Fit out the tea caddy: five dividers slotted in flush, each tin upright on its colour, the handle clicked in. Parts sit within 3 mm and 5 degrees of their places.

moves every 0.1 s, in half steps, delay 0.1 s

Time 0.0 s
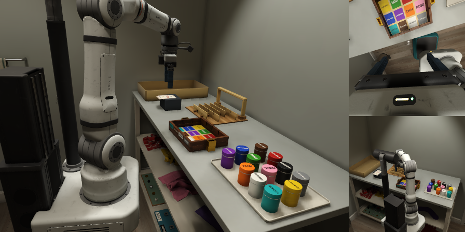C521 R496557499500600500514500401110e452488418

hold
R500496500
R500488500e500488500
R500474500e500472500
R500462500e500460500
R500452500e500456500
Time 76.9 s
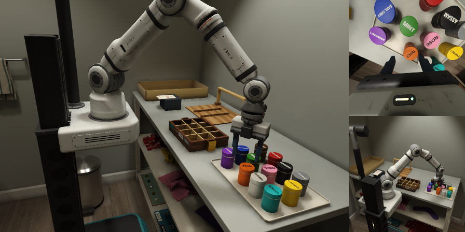C521 R566597416500600500584500445064e501478449

R542502391498482499500
R539506399498482499500
R534512410498484499500
R524518439498490499500
R513520466498494499500
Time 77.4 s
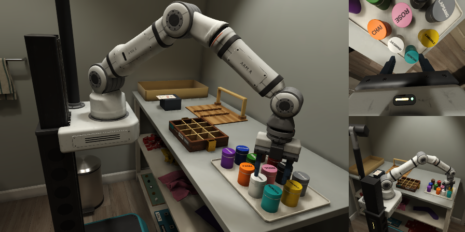C521 R576599390500600500591500459064e507494435

R505512489
hold
R500500500500500500500
hold
hold
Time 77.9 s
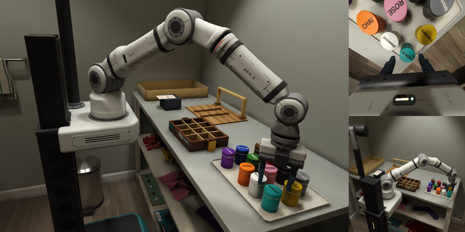C521 R578601388500600500592500460064e508498432

hold
R502514501
R502530501
R502536501
R500530500500500500479
R500520500
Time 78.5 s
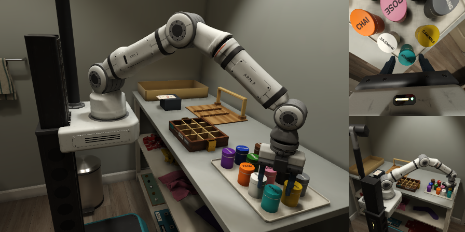C521 R578606388500600500592500460064e510501431

R501512498
hold
hold
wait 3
R500478500
R500448500
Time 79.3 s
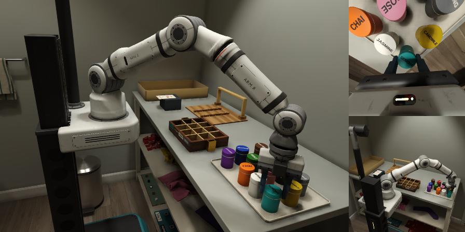C521 R578609388500600500592500460048e511503431

R500412500
R497392505
R487390523
R475402548
R464424575
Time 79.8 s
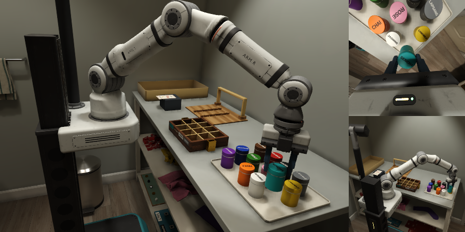C521 R577588389500600500592500460048e505491435

R456446591
R451468602
R448478605
R447488607
R447492607
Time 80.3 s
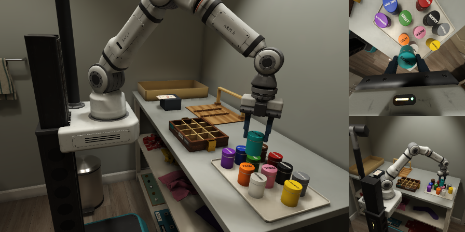C521 R566575412500600500592499460048e493471450

R447496607
R447498607
R447500607
R447500607
R447498607
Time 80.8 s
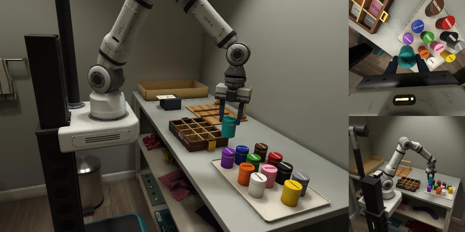C521 R552574440500600500592499460048e481459464

R448498605
R448500605
R448500605
R447500607
R447500607
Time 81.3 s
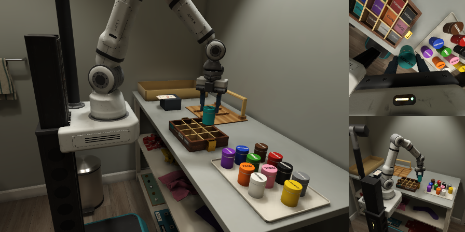C521 R537574471500600499592500460048e467452478

R447502607
R450504606
R450510606
R451516605
R452528603
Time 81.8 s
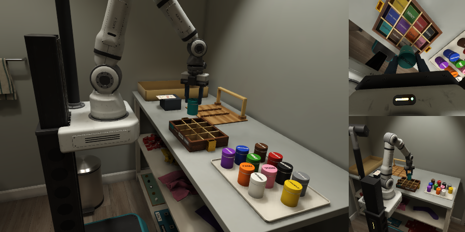C521 R524575495500600499592500460048e460450484

R454540597
R462556581
R473566561
R484558535
R494542516
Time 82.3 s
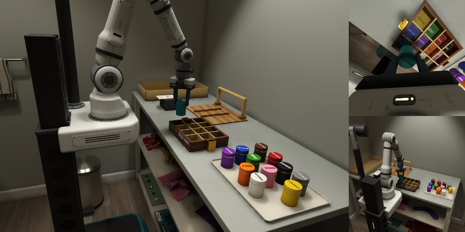C521 R513587518500600499592500460048e465453494

R501520503
hold
hold
hold
hold
R499512502
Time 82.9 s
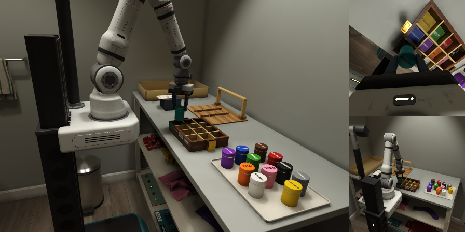C521 R512593520500600500592500460048e469455497

R498526503
R498530503
R499524502
R498526499
R498532499
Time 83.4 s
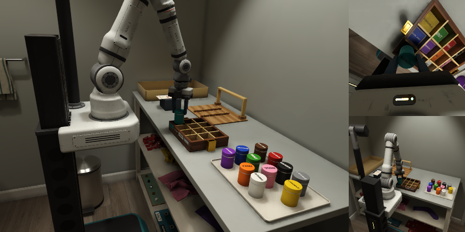C521 R512598520500600500592500460048e474457500

R500538500
R500536500
R498530499
R498522499
R500510500
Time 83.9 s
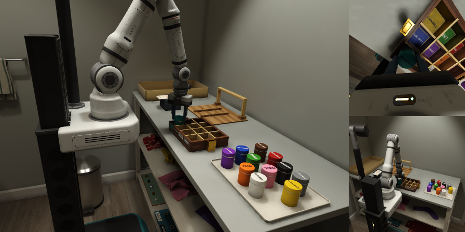C521 R512607520500600500592500460048e482462504

hold
hold
R500504500500500500516
hold
hold
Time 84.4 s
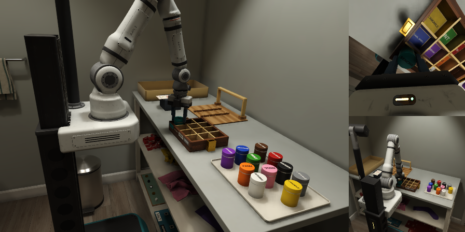C521 R512608520500600500592500460050e483462504

hold
R500498500
hold
hold
hold
R501474498
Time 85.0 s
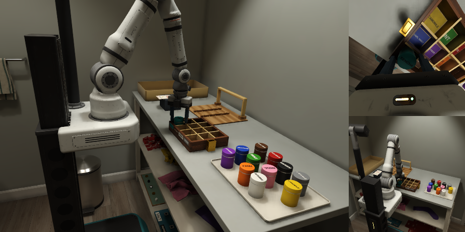C521 R512609520500600500592500460064e483463505

R504450493
R525434471
R546436446
R565452425
R571472416
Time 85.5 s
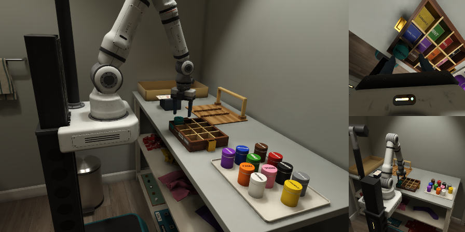C521 R517597514500600500592500460064e475457497

R575488411
R576496409
R576498409
R575500411
R578502410
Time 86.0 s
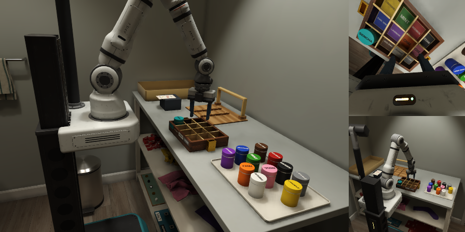C521 R536592492499600501592501460064e482459485

R578502410
R578502410
R576502409
R576506409
R575510413
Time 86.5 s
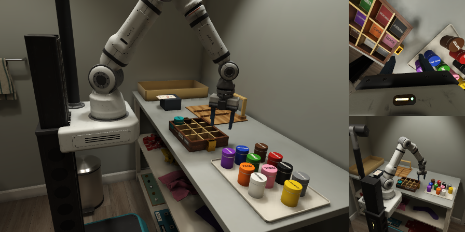C521 R556593468499600500592501460064e493466474

R568524420
R556534434
R535538459
R515532481
R503518495
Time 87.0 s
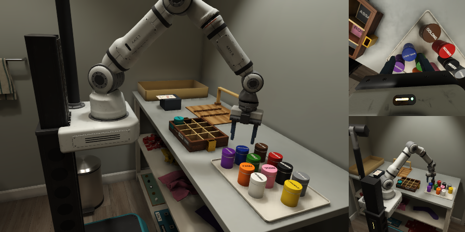C521 R572599450499600500592501460064e505477464

hold
hold
hold
hold
hold
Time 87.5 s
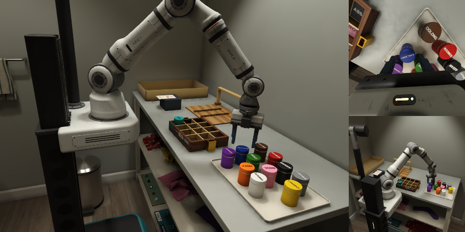C521 R572601449500600500592500460064e506478464

R501516498
R501530498
R501536498
R500532500500500500479
R500522500
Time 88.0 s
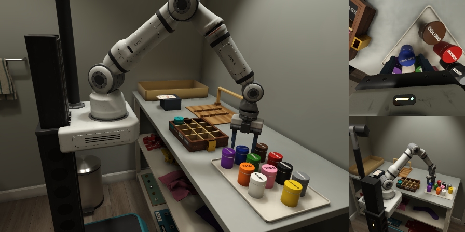C521 R573607449500600500592500460064e509481463

R500512500
hold
hold
hold
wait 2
R498474503
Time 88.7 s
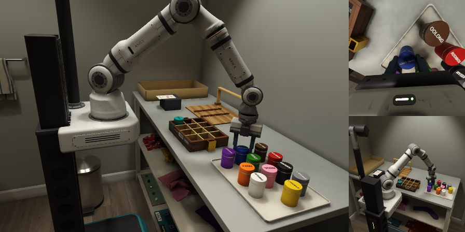C521 R573610449500600500592500460048e510483463

R493448510
R481422528
R469412549
R459418569
R450434582
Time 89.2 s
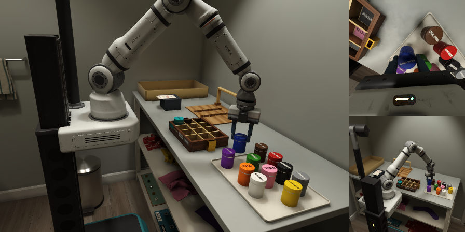C521 R569596454500600500592500460048e502473467

R443452592
R442462596
R440472600
R440480600
R439486601
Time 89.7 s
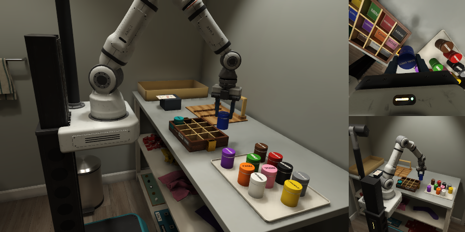C521 R555583478500600499592500460048e486461479

R439490601
R438494603
R438496603
R439500601
R440508600
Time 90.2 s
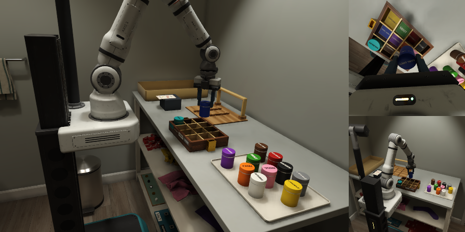C521 R539580504500600499592500460048e475456489

R446524591
R456536576
R472540549
R487532523
R497520505
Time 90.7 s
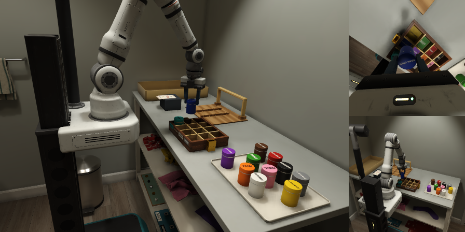C521 R526587525500600499592500460048e473456498

hold
hold
hold
hold
R498514499
R498530499
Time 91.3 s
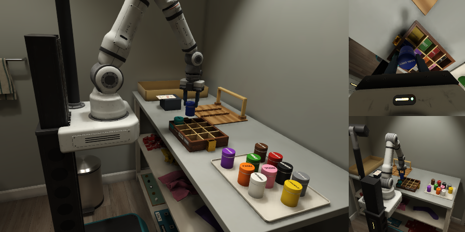C521 R526589526500600500592500460048e475457500

R498536499
R500532500
R500528500
R500524500
R500526500
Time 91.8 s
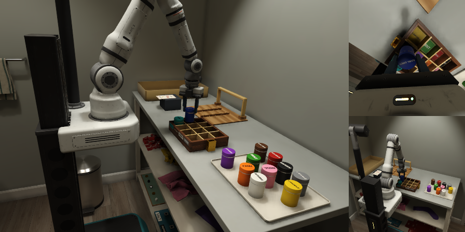C521 R526598525500600500592500460048e480461502

R500530500
R500536500
R500538500
R498532499
R500522500
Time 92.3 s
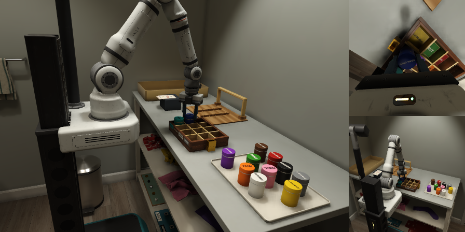C521 R526607525500600500592500460048e487465506

R500510500
hold
hold
R500502500501500498516
hold
R500502500500500500500
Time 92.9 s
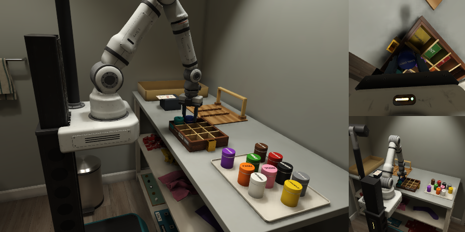C521 R526609525500600500592500460048e489466506

hold
hold
hold
hold
hold
R500476500
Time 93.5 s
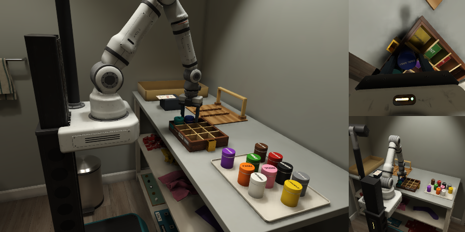C521 R526609525500600500592500460064e489467507

R502448497
R513424477
R524416454
R539428428
R546450410
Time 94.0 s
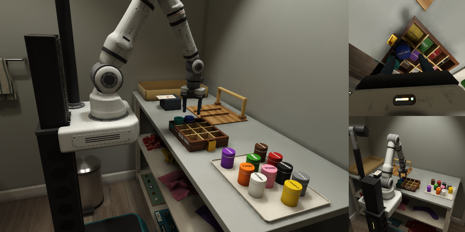C521 R528595521500600500592500460064e480460499

R550470401
R555482397
R556490395
R556496395
R556498395
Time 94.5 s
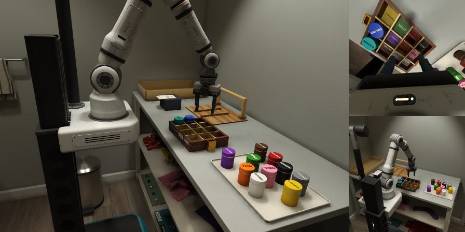C521 R541587496500600501592501460064e481458486

R554500394
R554502394
R554502394
R556500395
R556500395
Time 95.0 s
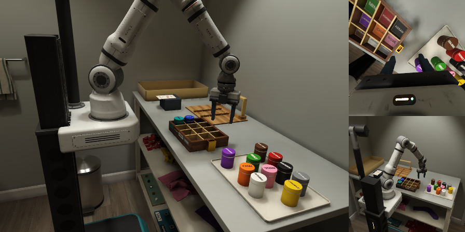C521 R556586469500600501592501460064e489463474

R556500395
R556502395
R554500394
R553500396
R555500397
